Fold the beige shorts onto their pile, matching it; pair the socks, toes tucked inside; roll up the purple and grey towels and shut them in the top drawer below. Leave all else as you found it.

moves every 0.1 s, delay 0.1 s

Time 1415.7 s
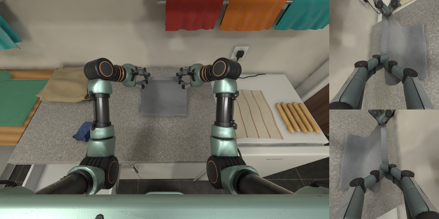C555 R519618377444566550499439579000t500493645i512499645m488508646e550620279 L482618377554566552501561421000t500505645i512502644m488492647e453621278 E500556

R500488493500499501500 L499488492500501499500
R500488492 L500487492
R500487492500499501500 L500487492
R500487492500499501500 L500488492500501499500
R500487492500499501500 L500488492
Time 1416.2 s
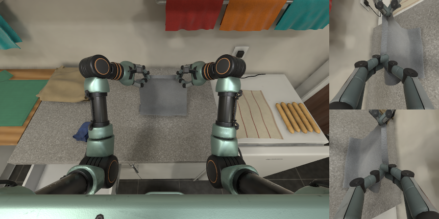C555 R519613374443565550499439579000t500493645i512499645m488508646e550620280 L482612373555565552501561421000t500505645i512502644m488492647e452620279 E500556

R500488491500499501500 L499488491
R500487491 L499487491500501499500
R500487491500499501500 L500488491
R499488491 L500488491
R500488491500499501500 L500489491500500499500
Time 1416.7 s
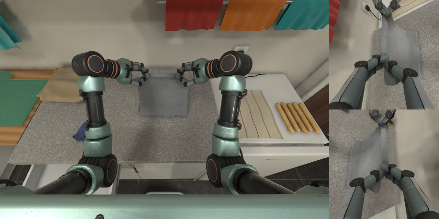C555 R519606370441564549499439579000t500493645i512499645m488508646e550619280 L482607370557565551501561421000t500505645i512502644m488492647e452620279 E500556

R500488491500499501500 L499489490500501499500
R500488491500499501500 L499489490
R499488490500499501500 L499489490
R499488490500499501500 L500489491500501499500
R499489491 L500490491
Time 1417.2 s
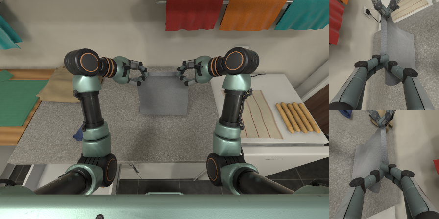C555 R518601366439563548498439579000t500493645i512499645m488508646e550619281 L481601365558564550501561421000t500505645i512502644m488492647e451620280 E500556

R500492494 L500493494
R500496497 L500496497
R500501502 L500502502
R500506507 L500506507500499500500
R500509509 L500509509
